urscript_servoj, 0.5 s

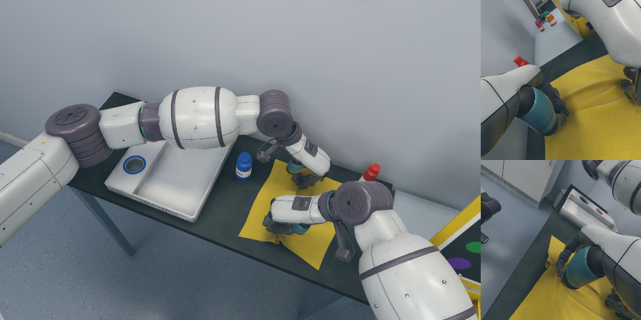R joints 111 67 -76 111 113 -68 -54, 636 -243 19, 0 0 -100, -4 100 0, 0, tips 24 64 146, 30 77 152, 6 55 151. L joints 114 9 -76 76 86 -63 -18, 788 -242 18, 0 -1 -100, -17 99 -1, 0, tips 20 -46 151, 31 -56 153, 7 -55 151. Torso joints 275. Base. Camera 314 -240 777, 51 20 -84, 43 -90 4
servoj([1.9360, 1.1607, -1.3287, 1.9355, 1.9745, -1.1884, -0.9427]) # right
rq_move(255) # right
set_thumb([0.024, 0.064, 0.146]) # right
set_index([0.030, 0.077, 0.152]) # right
set_middle([0.006, 0.055, 0.151]) # right
servoj([1.9825, 0.1651, -1.3238, 1.3296, 1.5017, -1.0917, -0.3172]) # left
rq_move(255) # left
set_thumb([0.020, -0.046, 0.151]) # left
set_index([0.031, -0.056, 0.153]) # left
set_middle([0.007, -0.055, 0.151]) # left
set_torso([0.275])
set_base([0.000, 0.000, 0.0000])

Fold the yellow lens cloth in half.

servoj([1.9437, 1.1628, -1.3197, 1.9407, 1.9786, -1.1998, -0.9314]) # right
set_thumb([0.025, 0.077, 0.140]) # right
set_index([0.030, 0.067, 0.149]) # right
set_middle([0.007, 0.050, 0.148]) # right
servoj([1.9893, 0.1650, -1.3170, 1.3319, 1.5051, -1.0997, -0.3136]) # left
set_thumb([0.025, -0.072, 0.141]) # left
set_index([0.028, -0.039, 0.144]) # left
set_middle([0.007, -0.050, 0.148]) # left
set_base([0.000, 0.000, 0.0001])
